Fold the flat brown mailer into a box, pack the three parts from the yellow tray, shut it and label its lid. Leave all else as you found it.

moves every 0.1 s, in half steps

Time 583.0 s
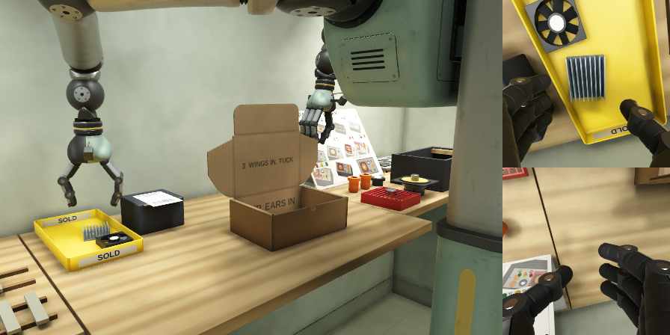C511 R548534544487599491421484440027t500476645i523521646m500521646r477522647e628438550 L409560461500600500407500464073t500546645i523456646m500455647r477455647e434461397

L504504499500482500500
hold
hold
L499492496500536500500t500502500i500498500m500498500r500498500
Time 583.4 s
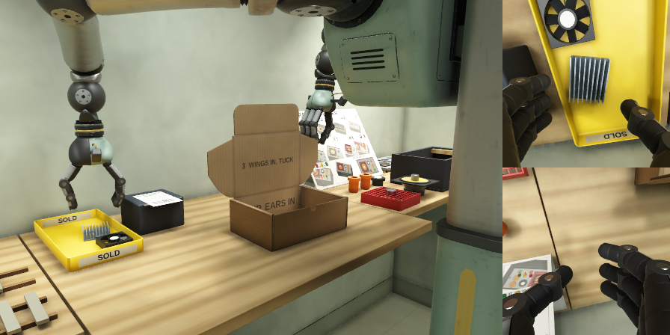C511 R548534544487599491421485440027t500476645i523521646m500521646r477522647e628439550 L409561461500600500410500457073t500546645i523456646m500455647r477455647e434462397

L496486496500570500500t500504500i500496500m500496500r500496500
L494486497501582501500
L494490497500582500500
L493492495499584501500
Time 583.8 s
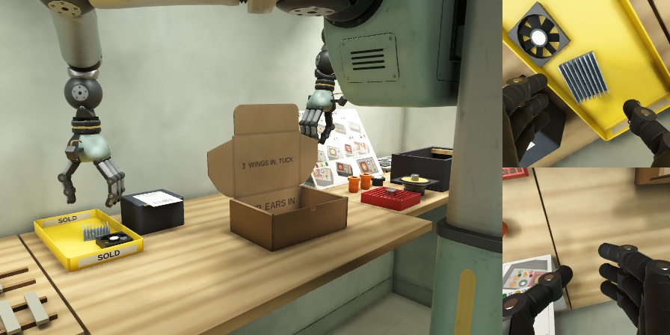C511 R548534544487599491421485440027t500476645i523521646m500521646r477522647e628439550 L408559460500600500401500511080t500549645i523452647m500452647r477452647e434459397

L493494495499584501500e499484511
L495498494500584500500e501484510
L492502494500582500500e501490510
L490510495501582501500e504496516
